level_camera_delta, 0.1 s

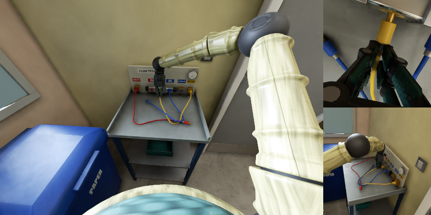R -13 463 710, 1 100 3, 100 -1 -7, 11. Base. Head -4 40. Camera 532, 0 65 76, 100 0 0

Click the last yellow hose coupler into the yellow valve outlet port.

R501499514500500500489 B500500500 E501500
